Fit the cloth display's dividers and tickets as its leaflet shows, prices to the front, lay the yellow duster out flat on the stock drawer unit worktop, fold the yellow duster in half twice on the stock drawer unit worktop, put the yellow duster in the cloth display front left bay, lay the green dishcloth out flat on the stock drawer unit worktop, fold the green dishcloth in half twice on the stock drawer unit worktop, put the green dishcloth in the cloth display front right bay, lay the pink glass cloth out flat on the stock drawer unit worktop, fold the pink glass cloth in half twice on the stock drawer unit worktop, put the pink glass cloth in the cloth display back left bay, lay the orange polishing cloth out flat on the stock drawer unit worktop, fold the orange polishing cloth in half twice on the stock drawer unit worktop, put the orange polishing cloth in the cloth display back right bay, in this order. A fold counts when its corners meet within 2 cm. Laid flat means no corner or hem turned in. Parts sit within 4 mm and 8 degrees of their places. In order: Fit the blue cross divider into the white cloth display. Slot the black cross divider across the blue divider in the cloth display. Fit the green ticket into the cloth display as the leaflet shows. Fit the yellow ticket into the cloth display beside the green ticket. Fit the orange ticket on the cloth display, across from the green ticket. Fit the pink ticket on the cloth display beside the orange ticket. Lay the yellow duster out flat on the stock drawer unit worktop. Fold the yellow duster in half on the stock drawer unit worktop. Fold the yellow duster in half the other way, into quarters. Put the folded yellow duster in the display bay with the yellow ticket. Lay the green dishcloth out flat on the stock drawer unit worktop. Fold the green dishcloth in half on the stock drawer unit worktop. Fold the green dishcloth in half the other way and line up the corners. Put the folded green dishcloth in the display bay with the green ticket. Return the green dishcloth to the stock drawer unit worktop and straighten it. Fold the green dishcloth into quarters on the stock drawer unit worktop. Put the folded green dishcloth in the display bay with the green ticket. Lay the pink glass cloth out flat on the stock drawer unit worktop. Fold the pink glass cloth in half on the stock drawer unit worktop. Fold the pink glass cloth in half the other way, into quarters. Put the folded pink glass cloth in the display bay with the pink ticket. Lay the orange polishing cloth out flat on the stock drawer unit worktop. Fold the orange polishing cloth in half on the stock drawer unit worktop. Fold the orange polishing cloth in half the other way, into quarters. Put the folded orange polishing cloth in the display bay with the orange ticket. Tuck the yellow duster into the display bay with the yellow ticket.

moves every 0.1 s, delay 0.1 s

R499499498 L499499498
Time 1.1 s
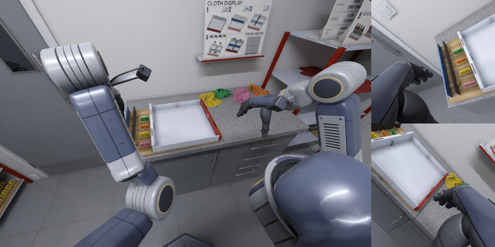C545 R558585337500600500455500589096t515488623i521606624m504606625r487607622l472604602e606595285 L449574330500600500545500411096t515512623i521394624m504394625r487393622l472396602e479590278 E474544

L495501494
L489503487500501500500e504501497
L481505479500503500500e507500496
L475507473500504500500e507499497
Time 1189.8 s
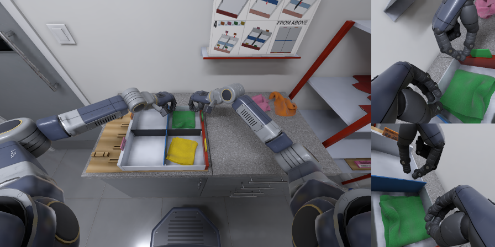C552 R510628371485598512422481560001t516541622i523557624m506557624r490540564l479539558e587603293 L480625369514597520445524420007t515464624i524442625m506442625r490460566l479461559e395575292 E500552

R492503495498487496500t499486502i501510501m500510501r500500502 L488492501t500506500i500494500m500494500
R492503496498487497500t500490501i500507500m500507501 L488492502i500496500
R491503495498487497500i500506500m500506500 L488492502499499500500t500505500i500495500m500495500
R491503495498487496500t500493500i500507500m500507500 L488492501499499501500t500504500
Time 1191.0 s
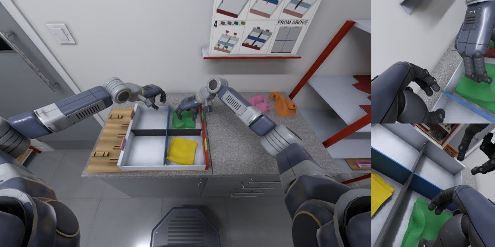C552 R501639365497600500400497508055t515512625i524582626m506582625r490540566l479539559e575595305 L467617371512598518447521418030t515475624i524431625m506431625r490460566l479461559e389568287 E500552

R495513496500490498500t500496500i500504500m500504500 L496498498e499495500
R497510496500492498500 L497498498e500499500
R498505497500496499500
hold
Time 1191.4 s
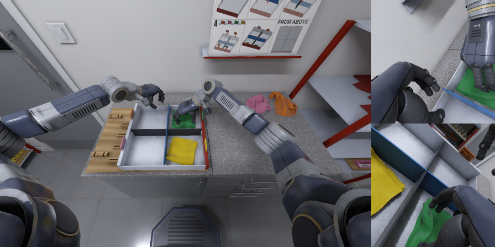C552 R499643364500600500400500496062t515508625i524585626m506585625r490540566l479539559e572595307 L466617371512598518447521418030t515475624i524431625m506431625r490460566l479461559e389567287 E500552

hold
R501499499500500500500
L500499499
L500499499
hold
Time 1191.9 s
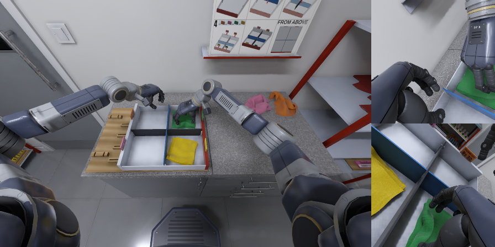C552 R499643364500600500400500496062t515508625i524585626m506586625r490540566l479539559e571595307 L465617371512598518447521418030t515475624i524431625m506431625r490460566l479461559e389567287 E500552

R501503498
R501509498
R501513499
R501513499
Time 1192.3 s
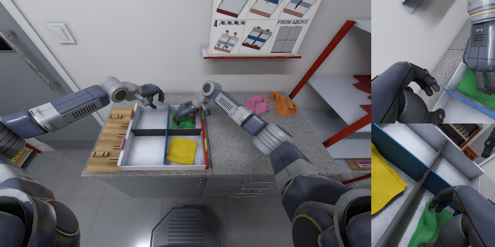C552 R499646364500600500400500496062t515508625i524585626m506586625r490540566l479539559e571596306 L466617371512598518447521418030t515475624i524431625m506431625r490460566l479461559e389567287 E500552

R501509499
hold
R501503498
hold
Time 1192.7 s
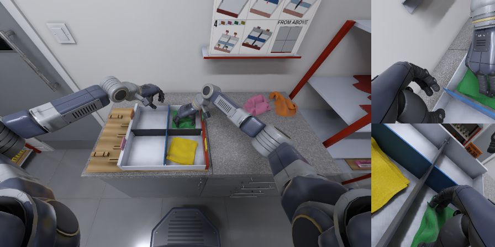C552 R499649364500600500400500496063t515508625i524587625m506586625r490540566l479539559e570597306 L466617371512598518447521418030t515475624i524431625m506431625r490460566l479461559e389567287 E500552

R501500499
Ri500498500
R501500499t501499500
R501502499
R501502498
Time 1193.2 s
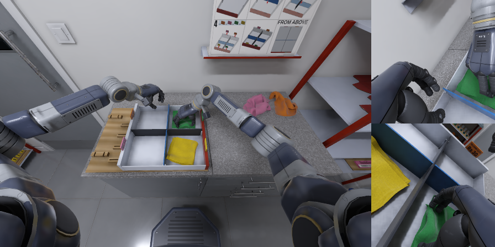C552 R499649364500600500400500496063t515508625i524586625m506586625r490540566l479539559e570597306 L466617371512598518447521418030t515475624i524431625m506431625r490460566l479461559e389567287 E500552

R501501498
Ri499499500
R501501499
R501501499
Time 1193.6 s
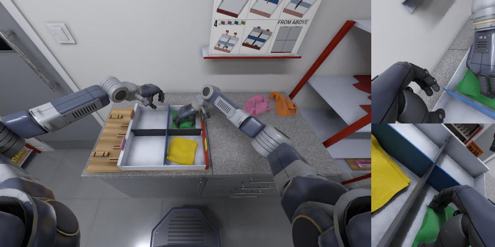C552 R499650364500600500400500496062t515508625i523585625m506586625r490540566l479539559e570597306 L466617371512598518447521418030t515475624i524431625m506431625r490460566l479461559e389567287 E500552

R501501499
hold
Rt500499499
Ri501500499
hold
Rt500499500i501500500
hold
R502501498500500501500
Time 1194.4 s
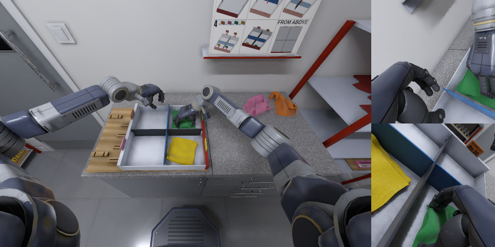C552 R499650364500600500400500496063t515508624i524586625m506586625r490540566l479539559e570598306 L466617371512598518447521418030t515475624i524431625m506431625r490460566l479461559e389567287 E500552

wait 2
R501501499
Rt500499501
Rt500496501i499503501m500502501
R500502499m500503501
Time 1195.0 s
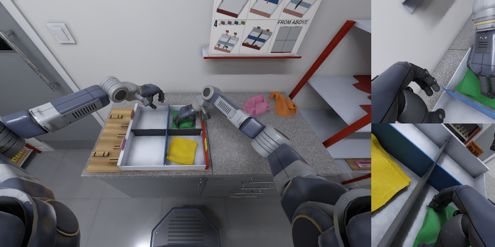C552 R499650364499600500400499496063t515508624i524586625m506586625r490540566l479539559e570598305 L466617371512598518447521418030t515475624i524431625m506431625r490460566l479461559e389567287 E500552

R499502499500501500500t500493500i499506500m500505500
R498502499500502500500t501493500m500506500
R498501499t501490499i500505499m500509499
R499501499500501500500t501491499i501502500
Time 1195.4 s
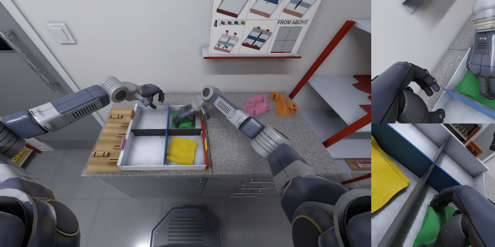C552 R498650364499600500400499498072t515504625i523592626m506590625r490540566l479539559e570598306 L466617371512598518447521418030t515475624i524431625m506431625r490460566l479461559e389567287 E500552

R499502499500502500500t501490499i501503500m499509500
R498501499t500492499i500501500m499508500
R498501499500501500500t501491499i500503500m499509500
R498501499500502500500m500508500
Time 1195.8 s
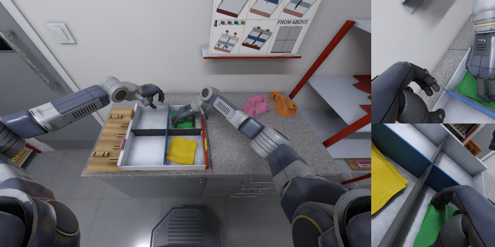C552 R497651364499600500400499499086t515495624i524595625m506597625r490540566l479539559e569598305 L466617371512598518447521418030t515475624i524431625m506431625r490460566l479461559e389567287 E500552

R499501499t501495499
Rt501500500i500499500m500502500
R500502499t500511503i500494501m500494501r500500499l500500499
Rt500520503i500491501m500490500r500500497l500500497
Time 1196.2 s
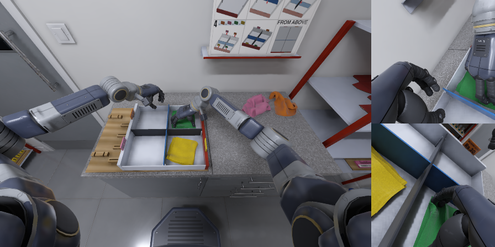C552 R497651364499600500400499501093t516490624i524597625m506599625r490540566l479539559e569599305 L465617371512598518447521418030t515475624i524431625m506431625r490460566l479461559e389567287 E500552

Rt500524503i499489501m500488500l501500497
R500502499t499520501m500490500r500500497
R500502499t499512500r500500497l501501498
Rt500505499i500500499m500498500l500500498
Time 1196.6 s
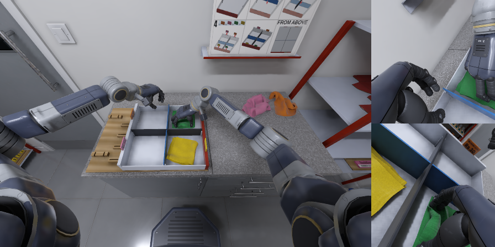C552 R497650365499600500400499501065t516507627i523586626m506588625r490540563l479539556e569598306 L465617371512598518447521418030t515475624i524431625m506431625r490460566l479461559e389567287 E500552

Rt500500499r500500497l500500498
Rt500499499r500500497l500500498
Ri501500500r500501498
Rt500500499l500501500
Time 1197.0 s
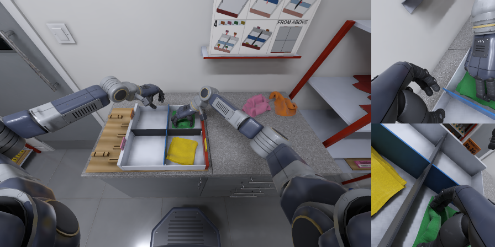C552 R497651364499600500400499501066t515506625i524586626m506587625r490541559l479540553e569598305 L466617371512598518447521418030t515475624i524431625m506431625r490460566l479461559e389567287 E500552

Rt500499499i500501500m500501500r499501501
Rt500496500i500505500m500505501r500500502l500500502
Rt500492500i500510500m500510501r500499506l501498503
Rt500491500i500510500m500511501l500499505
Rt499492499m500511500r500500504
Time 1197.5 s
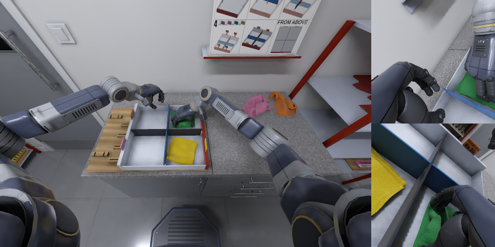C552 R497651364499600500400499501077t515500625i524594626m506590625r490540563l479539556e569598305 L466617371512598518447521418030t515475624i524431625m506431625r490460566l479461559e389567287 E500552

Rt499495499m500510500r500500502
Rt499496499m500509500l500500501
Rm500508500
Rt500499500m500507500
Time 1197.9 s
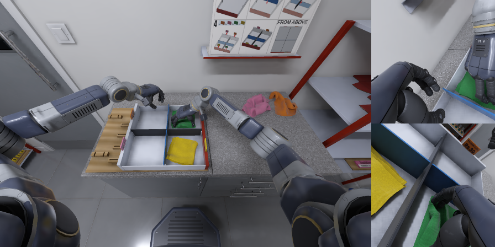C552 R497651364498600500400498501088t515494624i523598626m506597625r490540566l479539559e569599305 L465617371512598518447521418030t515475624i524431625m506431625r490460566l479461559e388567287 E500552

hold
Rm500505500
R500500498t500501501
hold
Rt500502501
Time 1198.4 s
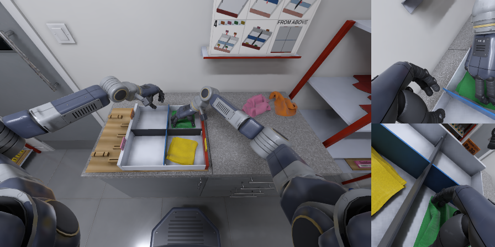C552 R497651364498600500400498501090t515494625i523598625m506600625r490540566l479539559e569599305 L465617371512598518447521418030t515475624i524431625m506431625r490460566l479461559e389567287 E500552

Rt500505501i500498501m500498501
Rt501513502i500494501m500493501r500501498l500500498
Rt501520501i500490501m500489500r500500497l501500497
Rt501519501i500491501
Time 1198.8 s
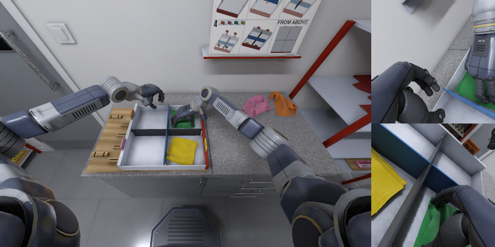C552 R497650364499600500400499501075t515504626i523593626m506595626r490541564l479539558e569598305 L466617371512598518447521418030t515475624i524431625m506431625r490460566l479461559e389567287 E500552

Rt500513500i500494500m500492500r500500497l501501498
Rt500505499m500496500r500500497l500500498
Rt500500499i500501499m500499500l500500498
Rt500498499r500500497l500500498
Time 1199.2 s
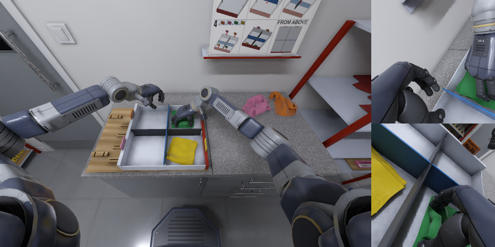C552 R497650364499600500400499501063t515510626i523587626m506589625r491540561l479540555e569598305 L465617371512598518447521418030t515475624i524431625m506431625r490460566l479461559e389567287 E500552

Ri500500499m500499500l500501498
Rt500499499r499501499
Rt500499499l500500501
Ri500499500m500499500r500501502l500500502
Ri500498500m500498500r500500503l500500503
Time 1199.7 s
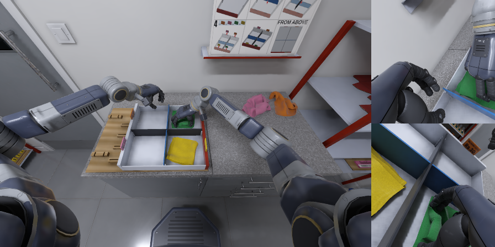C552 R497651364499600500400499501065t515508624i523587625m506588625r490541559l479540554e569598305 L466617371512598518447521418030t515475624i524431625m506431625r490460566l479461559e389567287 E500552

Rr500500502l500500502
R501499499t500499500i500501500m500500501r500500502l500500502
R501497499t500495500i500505500m500503500r500500502l500499503
R501496499t500493500i500507500m500505500
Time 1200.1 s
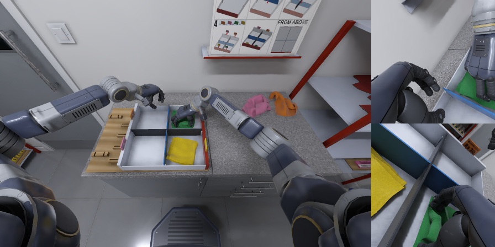C552 R497650364499600500400499501065t515507624i523586625m506588625r490541562l478540556e569598305 L466617371512598518447521418030t515475624i524431625m506431625r490460566l479461559e389567287 E500552

R500495499t500494500i500506500m500505500r500500502l501499503
R500493498r500500502
R500491498l500500501
R501488499r500499501
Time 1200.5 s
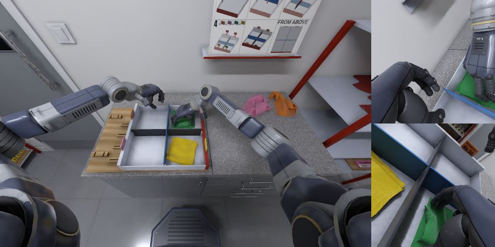C552 R497648364499600500400499501077t515501624i523593625m506593625r490541565l479539560e570598305 L466617371512598518447521418030t515475624i524431625m506431625r490460566l479461559e389567287 E500552

R502487499t500504500i500496500m500496500r500499501
R504487499500503501500t500510501r500499500l500500499
R506486499500507502500t500503500i500498500m500497500r500500501l501500500
R510482500501510503500t500504500i500495500m500495500
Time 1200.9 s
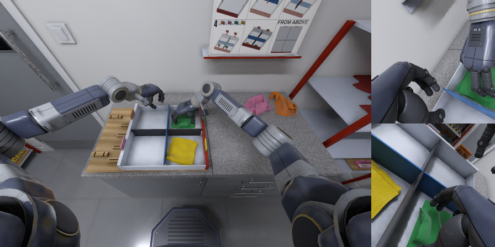C552 R498642364498600500400498506068t515507625i523590625m506590625r490540566l479539559e573597305 L466617371512598518447521418030t515475624i524431625m506431625r490460566l479461559e389567287 E500552

R513479500501512504500t500506500i500491500m500491500
R514481501501513504500t500509500i500489500m500489500e518502491 L503501497500500501500
R513486502501514504500t500508500i500497500m500497500r500500499l500500499e517502490 L505503495499501501500
R513490502501514504500t500500499i500498500m500498500l499500500 L508505493499502501500
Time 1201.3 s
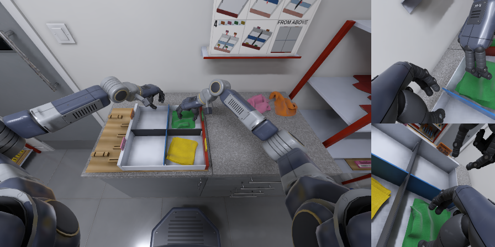C552 R503634365492600503404491526051t515514625i523580626m506580625r490540566l479539560e581599301 L466618370511598517446520418030t515475624i524431625m506431625r490460566l479461559e389567287 E500552

R512492502501514503500t500503500i500495500m500495500 L509506492499503501500
R512492502501514503500t500503500i500495500m500495500 L509507492499503501500
R512492502502514503500t500504500i500495500m500495500 L509507492499503500500
R512493503502515503500t500504500i500495500m500495500r500500501l501500500 L510507491499503500500
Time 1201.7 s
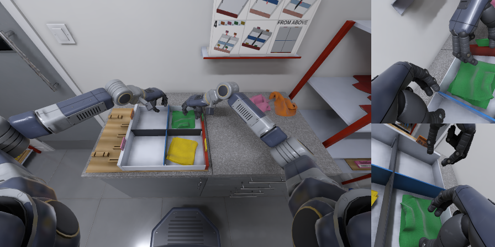C552 R508631367488599507412486545044t515517625i523576626m506576625r490540566l478539560e586602295 L470621367511598515443518420030t515475624i524431625m506431625r490460566l479461559e390568288 E500552

R511493502501514503500t500504500i500495500m500495500 L509506492499502501500
R509494502501511502500t500504500i500495500m500495500 L507505494500502501500
R506496501501507501500t500504500 L505503495
R503498500501504501500t500504499i500497499m500498499r500500499
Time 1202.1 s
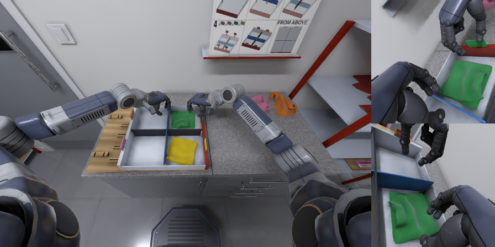C552 R512629369486598510421483559033t515522624i523570626m506570625r490540566l479539560e588605292 L473623365510598514440517422030t515475624i524431625m506431625r490460566l479461559e391570289 E500552

Rt501513497i500493498m500494498r500500497l500500498
R500499499t500502500i500499500m500499500r500500499l500500499
Rt500507499i500497500m500497500r500500499l500500499
Rt499495501i500504501m500503501r500500502l500500501
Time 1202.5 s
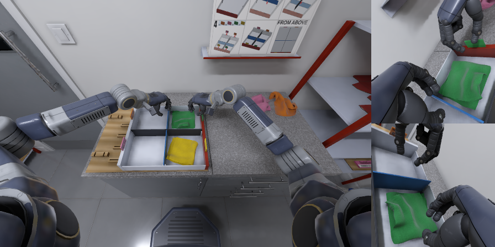C552 R512629369486598511422482560023t516528623i523566625m506566625r490540565l479539559e588605291 L473623365510598514440517422030t515475624i524431625m506431625r490460566l479461559e391570289 E500552

hold
R500500499
hold
hold
R500500498
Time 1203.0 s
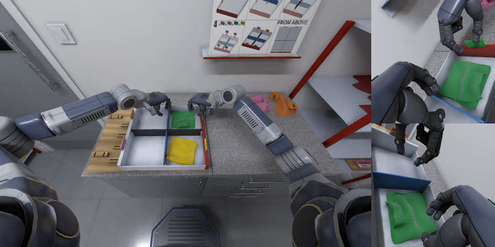C552 R512629369486598511422482560029t515525624i523569625m506569625r490540566l479539559e588605291 L473623365510598514440517422030t515475624i524431625m506431625r490460566l479461559e391570289 E500552

hold
hold
R496500498499502499500t501502500i500499500m500499500 L497499498500502500500i500501500m500501500
R491501497499503499500t501509499i500495499m500496499r500500498l500500499 L493498498500504500500m500499500
R486503496499505498500t500504500i500496500m500496500r500500499l500500501e495497506 L488497499500506500500t500494499i500503499m500502499r500500499
